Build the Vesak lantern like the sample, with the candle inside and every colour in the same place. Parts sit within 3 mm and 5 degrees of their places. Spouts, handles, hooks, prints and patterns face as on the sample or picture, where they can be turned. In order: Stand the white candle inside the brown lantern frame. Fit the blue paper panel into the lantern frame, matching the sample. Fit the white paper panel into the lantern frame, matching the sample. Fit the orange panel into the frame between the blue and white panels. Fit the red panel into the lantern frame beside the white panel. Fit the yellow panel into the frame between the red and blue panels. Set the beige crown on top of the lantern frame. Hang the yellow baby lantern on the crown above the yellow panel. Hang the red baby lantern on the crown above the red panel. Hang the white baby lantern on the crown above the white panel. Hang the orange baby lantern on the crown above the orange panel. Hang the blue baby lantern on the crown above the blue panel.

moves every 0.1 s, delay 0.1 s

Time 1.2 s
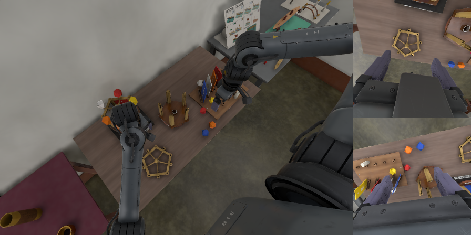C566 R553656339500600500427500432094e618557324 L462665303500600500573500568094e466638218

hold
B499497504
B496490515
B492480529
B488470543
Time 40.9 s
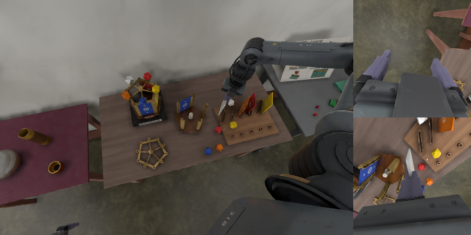C567 R561670348500600501593500463003e620570319 L398693196500600500485500599094e474650154

R461477487500500499500e478496518
R462483488
R466490489
R479500493
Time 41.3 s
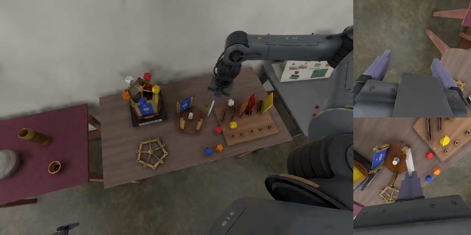C567 R544662343501600501593500463003e609570327 L398693196500600500485500599094e474650154

R492508497
R499508499
hold
hold
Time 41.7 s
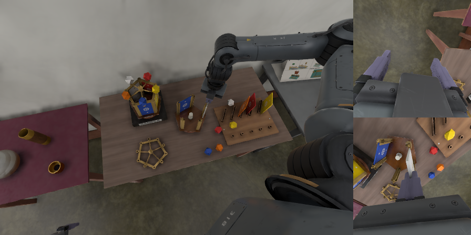C567 R540664341501600501593500463003e607570328 L398693196500600500485500599094e474650154

hold
R500503501
R500506501
R500508500
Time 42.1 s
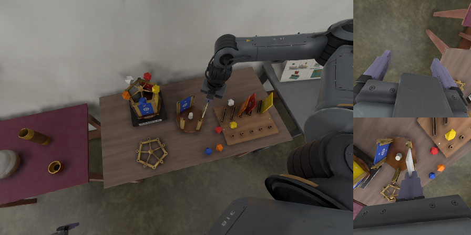C567 R540665341501600501593500463003e607571328 L398693196500600500485500599094e474650154

R500509500
R500509500
R500506500
R500503500
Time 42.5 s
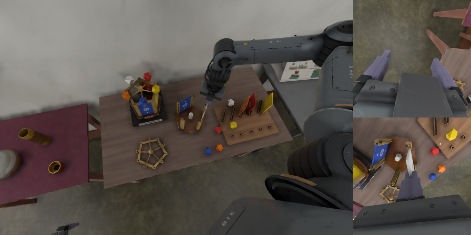C567 R540669341501600501593500463003e606572328 L398693196500600500485500599094e474650154

hold
hold
hold
R500502500
R500506500
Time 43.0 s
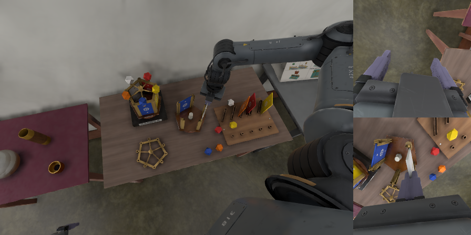C567 R540669341501600501593500463003e606572328 L398693196500600500485500599094e474650154

R500510500
R500515500
R500524501
R500533500
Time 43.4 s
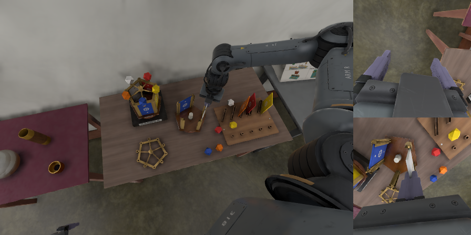C567 R540676342501600501593500463003e604574329 L398693196500600500485500599094e474650154

R500537500
R500538500e488511504
R500538500e487512504
R500536501e488513503
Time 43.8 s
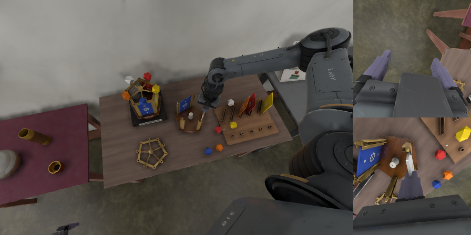C567 R540693342501600501593499463003e598580331 L398693196500600500485500599094e474651154

R500529500e489512502
R500520500e493508501
R500513501e495504501
R500509500
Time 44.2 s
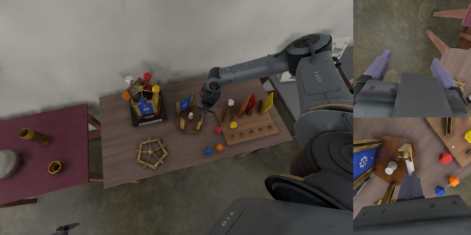C567 R540703342501600501593500463003e594584332 L398693196500600500485500599094e474650154

R500505500
hold
hold
R500501500501501500523
hold
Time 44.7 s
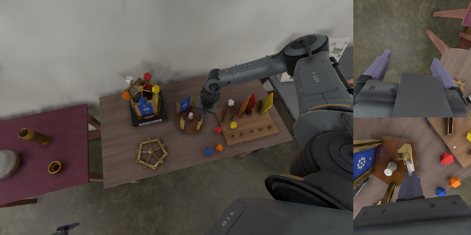C567 R540704342500600501593500462003e594584332 L398693196500600500485500599094e474650154

hold
hold
hold
R500500500
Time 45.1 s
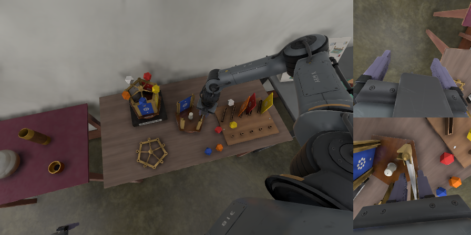C567 R540704342500600501593500462026e594584332 L398693196500600500485500599094e474650154

R500499500
R500493500
R500484500
R503472501
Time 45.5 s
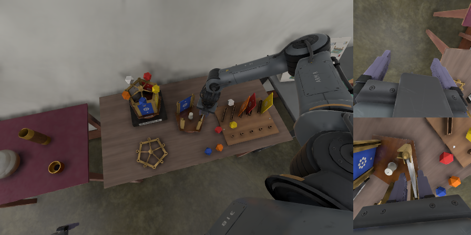C567 R540701342500600502593500462026e595583332 L398693196500600500485500599094e474650154

R509465502
R526474508
R543489513499501500500
R552499515
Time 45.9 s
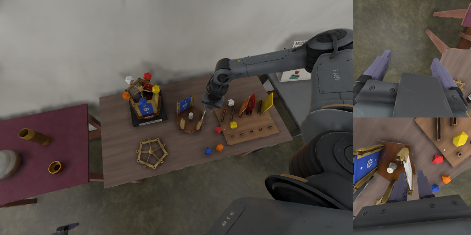C567 R551690345500600501592500461026e608577327 L398693196500600500485500599094e474650154

R552502516
R551503516500501500500
R551504516500502500500
R551504516
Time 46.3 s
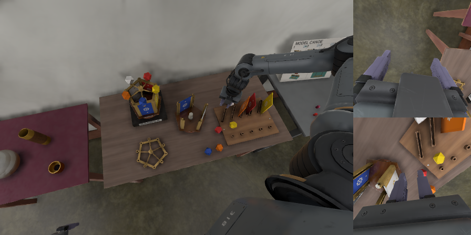C567 R574692352500600501592500460026e619573320 L398693196500600500485500599094e474650154

R552503516500501500500
R552503516500501500500
R550504516500501500500
R547507515500501500500
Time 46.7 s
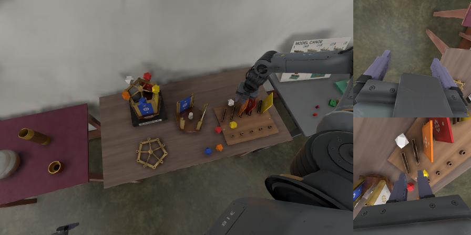C567 R596693359500600500591500459026e625571315 L398693196500600500485500599094e474650154

R542510513500501500500
R527513508500501500500
R512513504
R503508502
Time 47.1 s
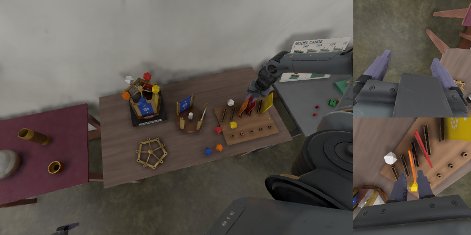C567 R609698363500600500591500458026e624572315 L398693196500600500485500599094e474650154

hold
R500500500
hold
R500501500
R500506501
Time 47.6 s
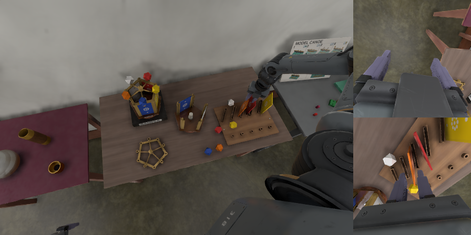C567 R609699363500600500590500457026e624573316 L398693196500600500485500599094e474650154

R500512501500501500500
R500518500
R500521500
R500519500
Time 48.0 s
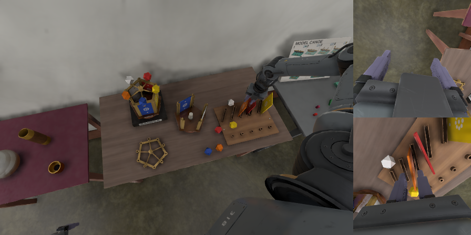C567 R609706363500600500590500457026e620577319 L398693196500600500485500599094e474650154

R500515500e490507507
R500508501e493503505
hold
hold
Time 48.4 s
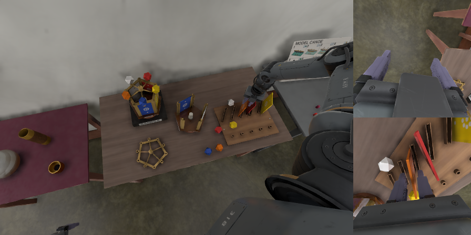C567 R609710364500600500590500457026e617579321 L398693196500600500485500599094e474650154

R500500499500500500474
R500500500
hold
hold
hold
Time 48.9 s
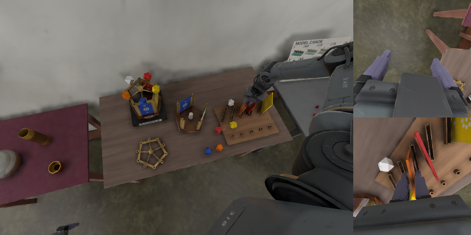C567 R609710364500600500590500457004e617579321 L398693196500600500485500599094e474650154

hold
R500499500
R500496500
R500491500
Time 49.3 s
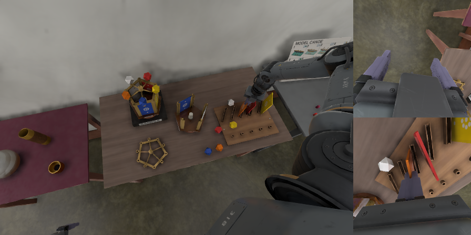C567 R609710364500600500590500457003e618578320 L398693196500600500485500599094e474650154

R500485500
R500480499
R500483500
R500489500
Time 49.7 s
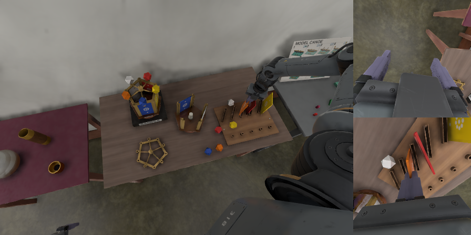C567 R609702364500600500590500457003e622574317 L398693196500600500485500599094e474650154

R500494500
R500498500
hold
hold
R500494500
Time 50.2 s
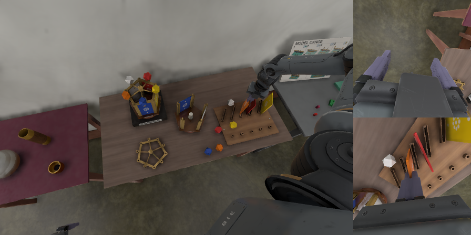C567 R609701363500600500590500457003e623574317 L398693196500600500485500599094e474650154

R498487500500498500500
R490478500500494500500
R480471500500491500500
R473473499500487500500
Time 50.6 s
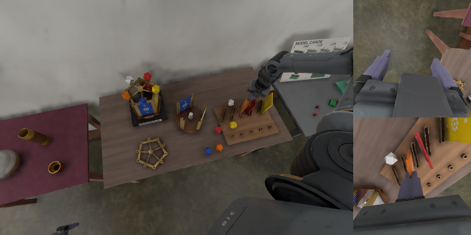C567 R606694363500600500593500462003e626571314 L398693196500600500485500599094e474650154

R468479499500483500500
R465482499500482500500
R465483500500482500500
R466484500499483500500
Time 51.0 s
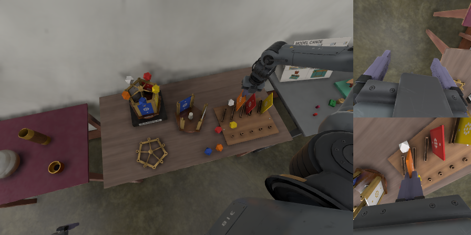C567 R592684363500600501599500486003e626570314 L398693196500600500485500599094e474650154

R465484499499483500500
R465484499500482500500
R465485499500482500500
R465485500500482500500
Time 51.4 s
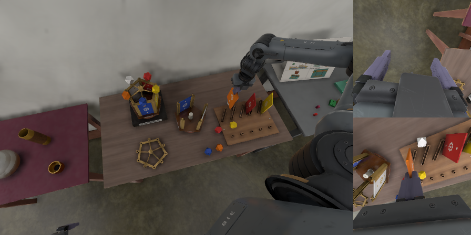C567 R577677363500600501599500513003e621571318 L398693196500600500485500599094e474650154

R465484500500482500500
R466483499500483500500
R465484499500483500500
R466485499500482500500e481498514
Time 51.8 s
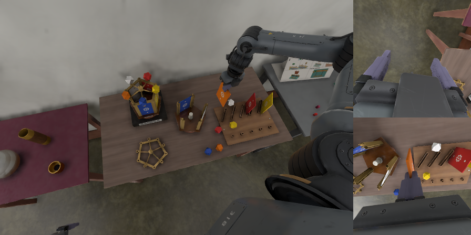C567 R561670362500600501592500539003e615571323 L398693196500600500485500599094e474650154

R465484500500482500500e479496514
R465483500500483500500
R466485499500483500500
R467490499500483500500
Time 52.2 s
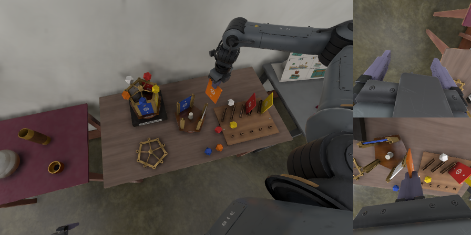C567 R546662362500600501578500563003e605570329 L398693196500600500485500599094e474650154

R469496500500484500500
R480504500500490500500
R492509500500496500500
R499508500
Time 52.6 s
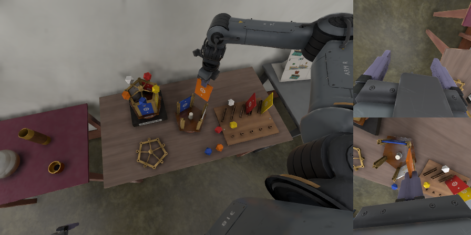C567 R535662362500600501565500576003e598570332 L398692196499600500485500599094e474650154

R500503500
R500500500500500500500
hold
R500500500
R500503500
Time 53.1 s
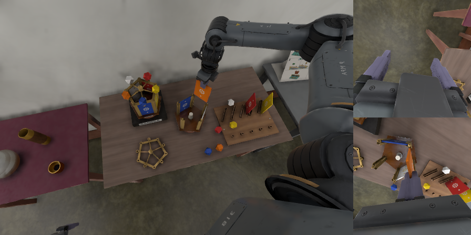C567 R535663362500600501564500577003e598570332 L398693196500600500485500599094e474650154

R500506500
R500509500
R500509500
R500508500
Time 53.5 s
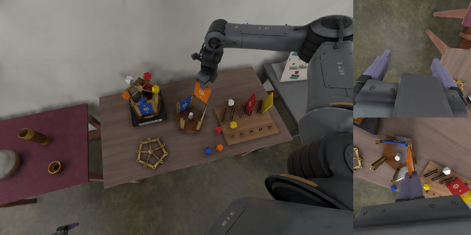C567 R535667362500600501564500577003e597572333 L398693196500600500485500599094e474650154

R500506500
R500503500
R500501500
hold
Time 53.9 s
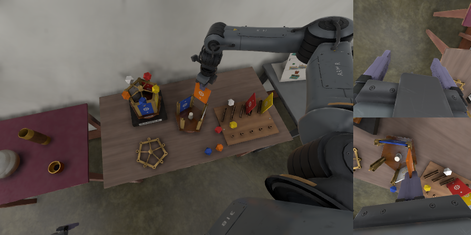C567 R535668362500600501564500577003e597572333 L398693196500600500485500599094e474650154

hold
R500502500
R500506500
R500510500
R500515500
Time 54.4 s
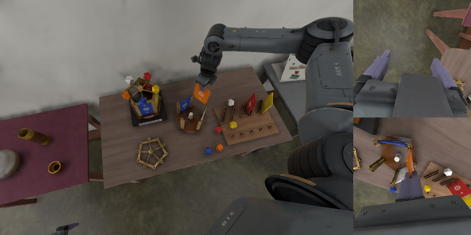C567 R535671362500600501564500577003e596573333 L398693196500600500485500599094e474650154

R500525500
R500533500
R500537500
R500538500
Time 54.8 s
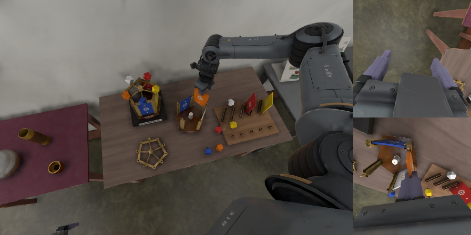C567 R535684362500600500564500577003e592578333 L398693196500600500485500599094e474650154

R500538500e486512502
R500537500e484514502
R500529501
R501521500
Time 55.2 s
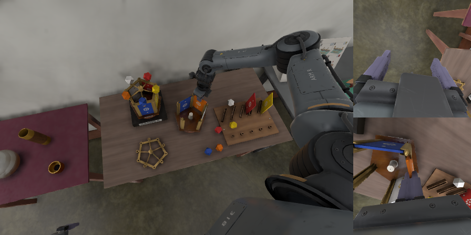C567 R535700362500600500564500577003e586584334 L398693196500600500485500599094e474650154

R500513500
R500509500
R500504500
hold
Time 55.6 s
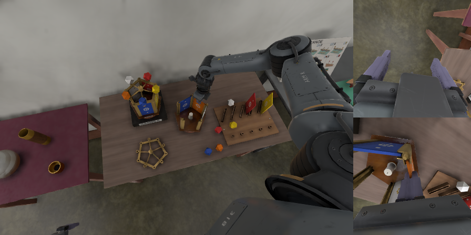C567 R535704362500600500564500577003e584587334 L398693196500600500485500599094e474650154

hold
R500501500500500500523
hold
hold
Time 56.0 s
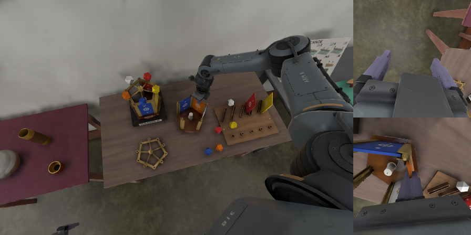C567 R535704362500600500564500577003e584587334 L398693196500600500485500599094e474650154

hold
hold
hold
hold
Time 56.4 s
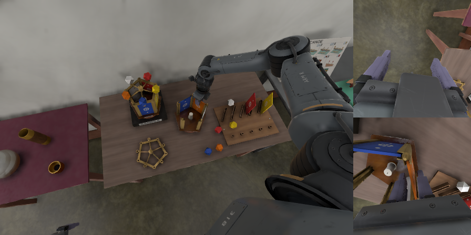C567 R535704362500600500564500577026e584587334 L398693196500600500485500599094e474650154

R500496500
R500490500
R501479500
R501468500
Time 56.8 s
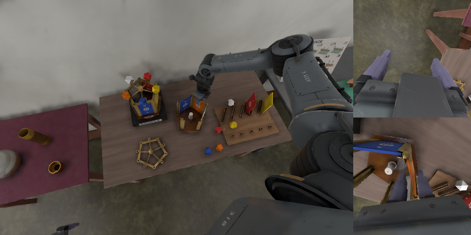C567 R535700362500600500564500577026e587584334 L398693196500600500485500599094e474650154

R514469501500504500500
R533480503500511500500
R547492503500515499500
R550499503500516500500
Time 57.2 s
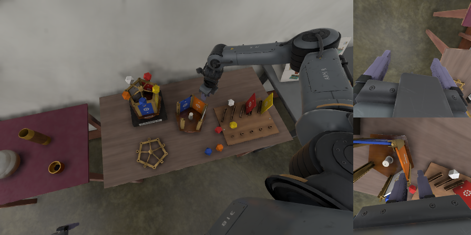C567 R548690363500600501574499567026e599579331 L398693196500600500485500599094e474650154

R549502504500516500500
R550503504500516500500
R550503505500517500500
R550503504499517500500
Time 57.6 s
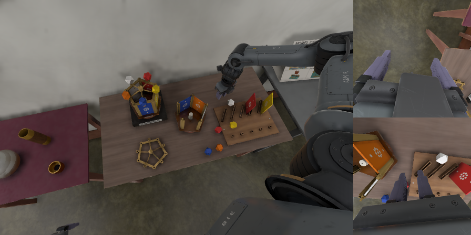C567 R569691365500600501589499546026e612576324 L398693196500600500485500599094e474650154

R549502504500516500500
R549502504500516500500
R550503504500516500500
R550503504500516500500
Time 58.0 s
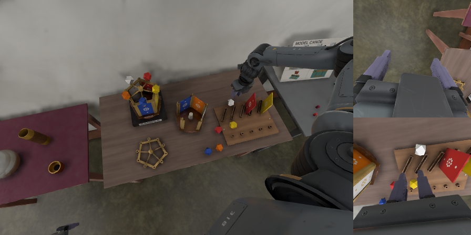C567 R591692367500600500597500523026e620574319 L398693196500600500485500599094e474650154

R549502504500516500500
R550503504500516500500
R546505504500515500500
R541509504500514500500
